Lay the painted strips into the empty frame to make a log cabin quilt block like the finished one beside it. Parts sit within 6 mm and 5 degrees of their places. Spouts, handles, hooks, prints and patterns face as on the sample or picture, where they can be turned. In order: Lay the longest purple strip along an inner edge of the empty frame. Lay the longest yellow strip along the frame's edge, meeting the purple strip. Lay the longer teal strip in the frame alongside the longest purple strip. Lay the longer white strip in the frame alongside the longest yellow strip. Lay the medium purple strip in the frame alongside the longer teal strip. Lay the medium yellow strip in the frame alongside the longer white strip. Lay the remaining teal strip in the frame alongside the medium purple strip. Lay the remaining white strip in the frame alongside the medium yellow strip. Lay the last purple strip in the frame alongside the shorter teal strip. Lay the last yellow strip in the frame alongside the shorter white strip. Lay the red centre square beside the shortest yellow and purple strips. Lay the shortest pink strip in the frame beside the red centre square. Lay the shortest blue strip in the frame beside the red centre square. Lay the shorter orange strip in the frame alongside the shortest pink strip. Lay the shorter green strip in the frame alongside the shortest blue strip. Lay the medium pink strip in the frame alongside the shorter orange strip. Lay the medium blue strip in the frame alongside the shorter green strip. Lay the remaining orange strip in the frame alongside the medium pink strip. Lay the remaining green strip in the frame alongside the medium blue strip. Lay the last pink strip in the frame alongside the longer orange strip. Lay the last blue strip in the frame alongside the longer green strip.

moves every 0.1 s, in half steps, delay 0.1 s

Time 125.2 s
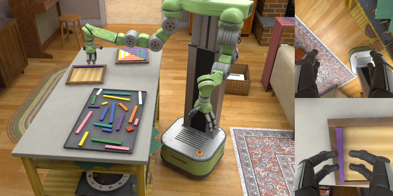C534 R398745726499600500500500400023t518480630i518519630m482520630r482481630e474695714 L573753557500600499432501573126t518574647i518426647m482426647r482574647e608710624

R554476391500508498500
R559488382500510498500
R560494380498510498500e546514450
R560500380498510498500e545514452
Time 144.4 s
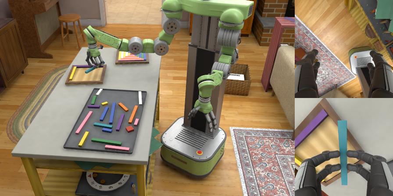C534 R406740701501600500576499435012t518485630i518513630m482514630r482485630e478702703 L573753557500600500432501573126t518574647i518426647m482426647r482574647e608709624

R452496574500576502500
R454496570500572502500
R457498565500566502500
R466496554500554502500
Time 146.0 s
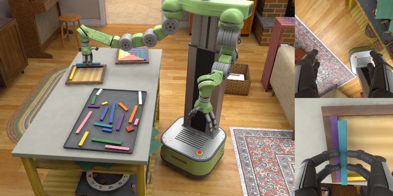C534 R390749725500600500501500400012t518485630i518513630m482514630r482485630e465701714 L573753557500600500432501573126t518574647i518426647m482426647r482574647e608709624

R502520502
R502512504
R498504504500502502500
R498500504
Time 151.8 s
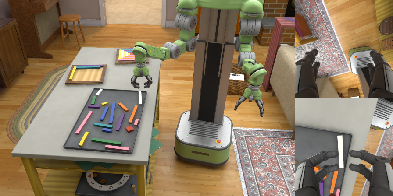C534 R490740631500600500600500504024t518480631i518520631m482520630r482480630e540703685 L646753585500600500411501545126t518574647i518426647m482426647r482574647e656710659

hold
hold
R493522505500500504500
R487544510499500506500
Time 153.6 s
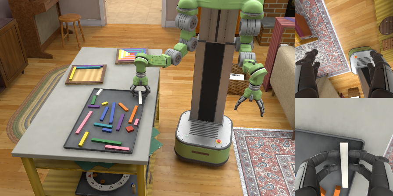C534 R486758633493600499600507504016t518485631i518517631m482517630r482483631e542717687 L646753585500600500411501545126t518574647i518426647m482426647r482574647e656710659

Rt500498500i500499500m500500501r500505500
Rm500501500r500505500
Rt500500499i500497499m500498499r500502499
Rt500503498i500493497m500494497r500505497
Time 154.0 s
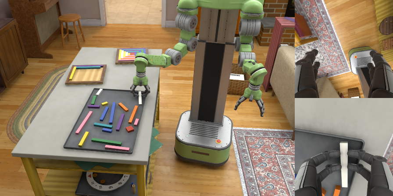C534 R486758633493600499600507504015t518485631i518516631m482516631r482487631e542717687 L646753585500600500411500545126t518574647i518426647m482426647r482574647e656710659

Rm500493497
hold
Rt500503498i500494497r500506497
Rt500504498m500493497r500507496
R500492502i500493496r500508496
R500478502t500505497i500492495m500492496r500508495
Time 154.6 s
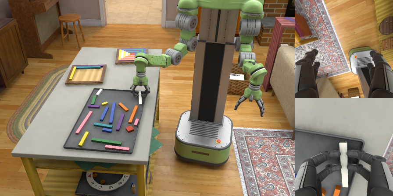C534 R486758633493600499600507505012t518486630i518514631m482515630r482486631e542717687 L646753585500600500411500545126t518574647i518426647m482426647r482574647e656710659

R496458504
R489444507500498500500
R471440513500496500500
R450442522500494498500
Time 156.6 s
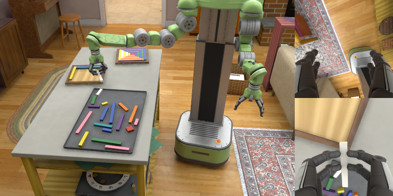C534 R415740675501600499594499534012t518486630i518514630m482515630r482486631e490683693 L646753585500600500411501545126t518574647i518426647m482426647r482574647e656710659

hold
R504496500500500502500
R504498500
hold
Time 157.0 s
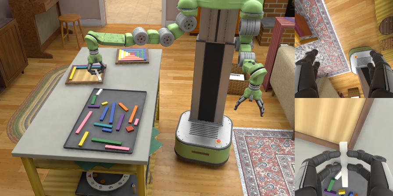C534 R413740676500600500594500535012t518486630i518514630m482515630r482486631e488682694 L646753585500600500411501545126t518574647i518426647m482426647r482574647e656710659

B503499497
B511497487
B523494474
B535490460
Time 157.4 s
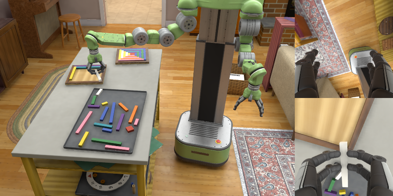C534 R412739678500600499594500534012t518486630i518514630m482515630r482486631e487682694 L644752584500600499411500546126t518574647i518426647m482426647r482574647e654710657

B545487450
B551485443
B553485441
B552485442
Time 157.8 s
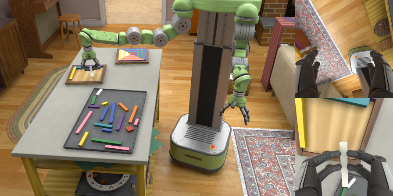C534 R399740690500600500598500521012t518486630i518514630m482515630r482486631e476682696 L615753566500600500419500558126t518574647i518426647m482426647r482574647e636710638

R505494505 B548486446
B540488453
B530491465
B519495478
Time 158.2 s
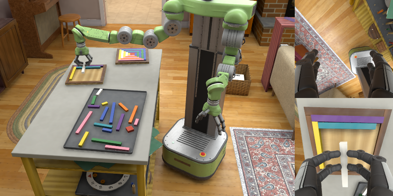C534 R385740707500600500600500505012t518486630i518514630m482515630r482486631e463682702 L580753550501600500429501570126t518574647i518426647m482426647r482574647e612710619

hold
hold
hold
Ri500492497r500509495
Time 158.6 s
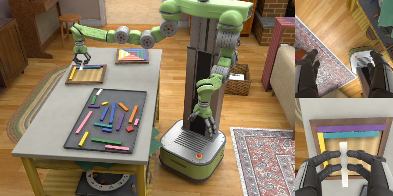C534 R383740712500600500600500501012t518486630i518514630m482515630r482486631e460682703 L571753548501600500431501573126t518574647i518426647m482426647r482574647e606710615

hold
hold
hold
hold
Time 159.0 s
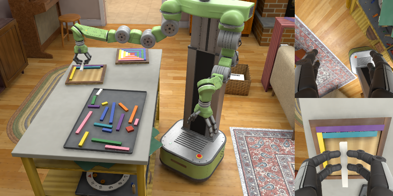C534 R383740712500600500600500501012t518486630i518514631m482515630r482486631e460682703 L571753548500600500431501573126t518574647i518426647m482426647r482574647e606710614

hold
hold
R492504499501500506500
R476512499499500512500
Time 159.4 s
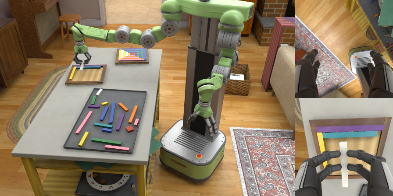C534 R383740712500600500600500501012t518486630i518514631m482515630r482486631e460682703 L572753548500600499431501573126t518574647i518426647m482426647r482574647e606710614

R466520498500502518500
R460522501499502522500
R460526501499500522500
R464526500500500520500
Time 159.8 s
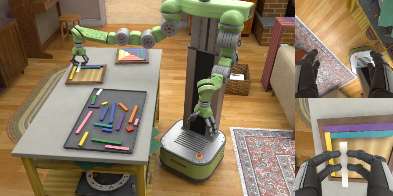C534 R376744712489599500599511500012t518486630i518514631m482515630r482486631e460687703 L571753548500600500431501573126t518574647i518426647m482426647r482574647e606710614

R476528501500500514500
R488528499499500508500
R496524500
R500522500
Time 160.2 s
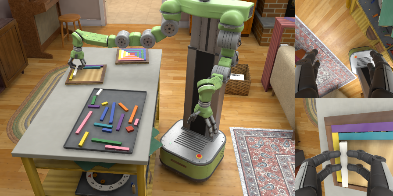C534 R370750712480598499598520500012t518486630i518514631m482515630r482486631e459691703 L571753548500600500431501573126t518574647i518426647m482426647r482574647e606710614

R502518502500500502500
R500510504
R498504504
R497500506
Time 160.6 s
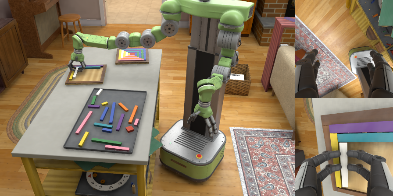C534 R369754712479598499598521500012t518486630i518514631m482515630r482486631e459692703 L571753548500600500431501573126t518574647i518426647m482426647r482574647e606710614

hold
hold
hold
hold
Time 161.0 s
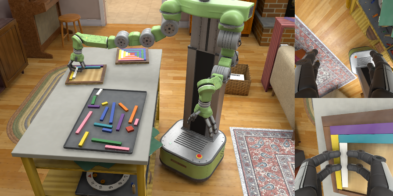C534 R368755713478598499598522500012t518486630i518514631m482515630r482486631e459691704 L571753548500600500431501573126t518574647i518426647m482426647r482574647e606710614

hold
hold
R504494500
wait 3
R502498502t500503498i500494497m500494497r500507496
R502500502t500501499i500498499m500498499r500502499
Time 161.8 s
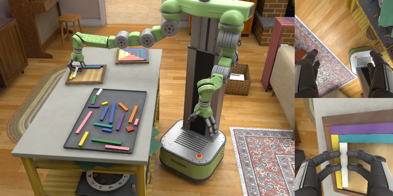C534 R368754713478598499598522500012t518486630i518514631m482515630r482486631e459691704 L571753548500600500431501573126t518574647i518426647m482426647r482574647e606710614

Rt500499500i500501500m500501500r500499500
R504496502t500498500
R504484500t500497500i500502500m500503500r500498500
R504470498t500495500i500506500m500506500r500494500
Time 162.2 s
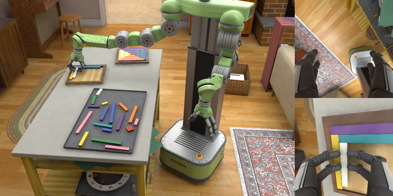C534 R368755713478598500598522500013t518485630i518515631m482515630r482486631e459691704 L571753548500600500431501573126t518574647i518426647m482426647r482574647e606710614

R509456491m500505500
R518450480500502498500m500503500
R533450456
R545454434502502498500
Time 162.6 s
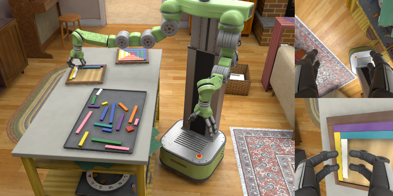C534 R370747711479598500598521500023t518481630i518520631m482520630r482481631e460691703 L571753548500600499431501573126t518574647i518426647m482426647r482574647e606710614

R560468410502502496500
R570476393499504494500
R577488382499504492500
R577494382499504492500
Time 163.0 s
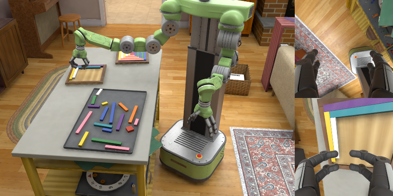C534 R381740694480598500598520498024t518480630i518520631m482520630r482480631e468698694 L571753548500600500431501573126t518574647i518426647m482426647r482574647e606710614

R577500382499502492500
R577500384499502492500
R577500384499504494500
R577500382499504494500
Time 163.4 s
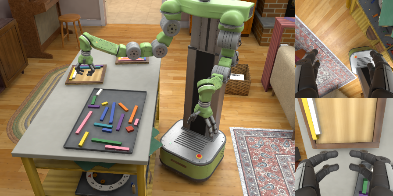C534 R396739670484599501599516496024t518480630i518521631m482520630r482480631e478703683 L571753548500600499431501573126t518574647i518426647m482426647r482574647e606710614

R577500382499504492500
R575498382499504492500
R575498382499502494500
R575500382499502494500
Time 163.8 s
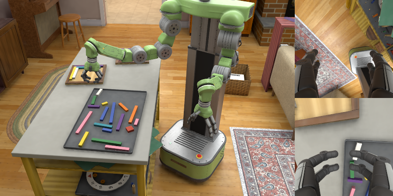C534 R411739645488599501599512493024t518480630i518521631m482520630r482480631e485705672 L571753548500600499431501573126t518574647i518426647m482426647r482574647e606710615

R577500384499504494500
R577498384499504494500
R575498384497504494500e522486445
R573498385497502494500e520476445 Le500500498
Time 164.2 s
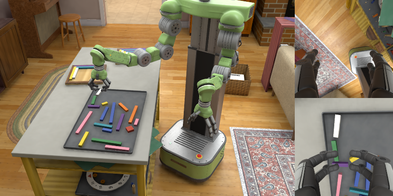C534 R427739621491600501599509490024t518480630i518521631m482520630r482480631e491704662 L571753548500600499431501573126t518574647i518426647m482426647r482574647e606710615

R573498385497502494500
R575498384497504494500
R575498384497504494500
R573498387497504494500
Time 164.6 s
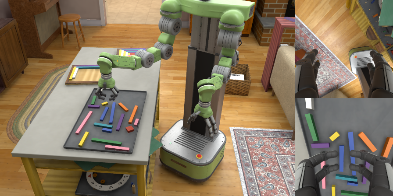C534 R442739596495600501599505488024t518480630i518521631m482520630r482480631e495700649 L572753548500600499431501573126t518574647i518426647m482426647r482574647e606710615

R568498393
R559498406498502496500
R546498430
R531496454498502498500
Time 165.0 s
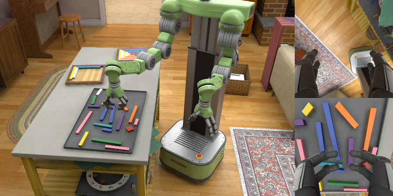C534 R456740573499600501599502485024t518480630i518521631m482520630r482480631e498696636 L572753548500600500431501573126t518574647i518426647m482426647r482574647e606710615

R516498478
hold
hold
hold
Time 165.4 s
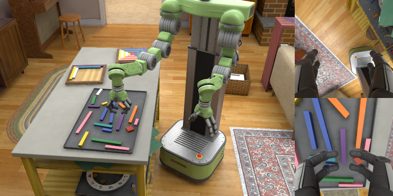C534 R461740567499600500599501485024t518480630i518521631m482520630r482480631e499694631 L572753548500600500431500573126t518574647i518426647m482426647r482574647e606710615

hold
hold
R498500504
hold
hold
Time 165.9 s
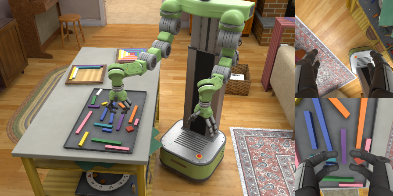C534 R460740567499600500599501485024t518480630i518521631m482520630r482480631e499695632 L572753548500600500431500573126t518574647i518426647m482426647r482574647e606710615

R500498502
hold
R500502502
R502520504
R502542504
R500558504
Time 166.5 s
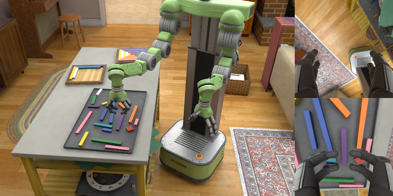C534 R460741567499600500599501485024t518480630i518521631m482520630r482480631e499696632 L572753548500600500431500573126t518574647i518426647m482426647r482574647e606710615

R500558502
R500550502
R500540502
R500528502
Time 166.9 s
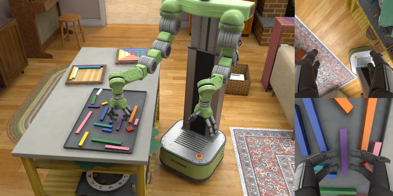C534 R460753567500600500599500485024t518480630i518521631m482520630r482480631e500702633 L572753548500600500431500573126t518574647i518426647m482426647r482574647e606710615

R502518502
R502510502
R500502502
hold
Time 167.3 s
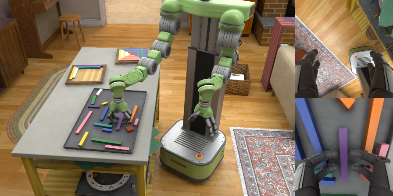C534 R460758567499600500599501485024t518480630i518521631m482520630r482480631e500704633 L572753548500600500431500573126t518574647i518426647m482426647r482574647e606710615

hold
Rt500504501i500497500m500498501r500503500
Rt500506501i500495500m500495501r500505500
Rt500506500i500495500m500495500r500505500
Ri500495500m500494500r500505500
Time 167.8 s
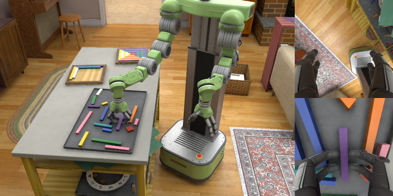C534 R460758567499600500599501485019t518483631i518518631m482519631r482482631e500704633 L572753548500600500431500573126t518574647i518426647m482426647r482574647e606710615

Rt500499500i500495500m500494500r500505500
Rt500497500i500500499m500499500r500505500
Rt500500499i500497498m500497498r500503498
Rt500503498i500494496m500495496r500506496
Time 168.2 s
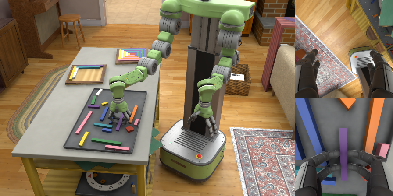C534 R460758567499600500599501485015t518484631i518515631m482515632r482485632e500704633 L572753548500600500431500573126t518574647i518426647m482426647r482574647e606710615

Ri500494497m500494496
Rr500505497
R502498504m500494497r500506497
R502484504i500494498r500507497
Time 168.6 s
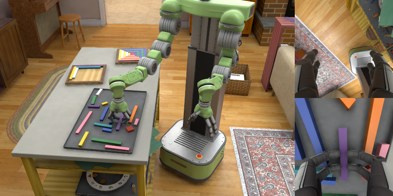C534 R460758567499600500599501485012t518486630i518514630m482514630r482486630e500704633 L572753548500600500431500573126t518574647i518426647m482426647r482574647e606710615

R500468504t500503498i500493497m500493496r500508496
R495450513500502500500t500504498i500493496m500492496
R491440525500506500500
R480440549500512500500
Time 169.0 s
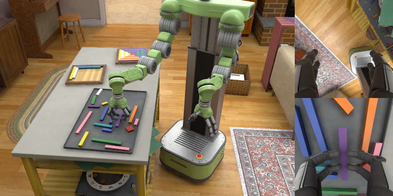C534 R459751568499600500599501484012t518486630i518514630m482514630r482486631e500702633 L572753548500600500431500573126t518574647i518426647m482426647r482574647e606710615

R466446572500518500500
R455458600500524498500
R447470617500530498500
R442486626502532500500
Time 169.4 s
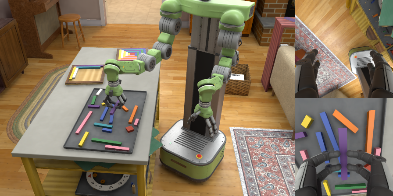C534 R452741584499600499595500470012t518486630i518514630m482514630r482486631e498702641 L572753548500600500431500573126t518574647i518426647m482426647r482574647e606710615

R441496628502532500500
R443500628502532500500
R443500628502534498500
R443500628502534498500
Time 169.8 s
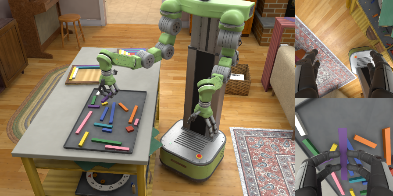C534 R440740610499600499586500449012t518486630i518514630m482514630r482486631e495704656 L572753548500600500431500573126t518574647i518426647m482426647r482574647e606710615

R443500628502532500500
R444500625502532500500
R444498625502532500500
R444500625502532500500
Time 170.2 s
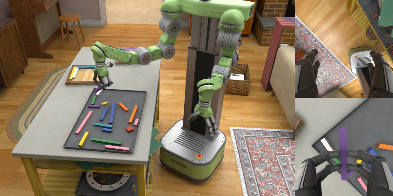C534 R428740636500600499571499430012t518486630i518514630m482514630r482486631e492705669 L571753548500600500431500573126t518574647i518426647m482426647r482574647e606710615

R444498625502532500500
R444498625502532500500
R444498623502532502500
R444498623502534502500
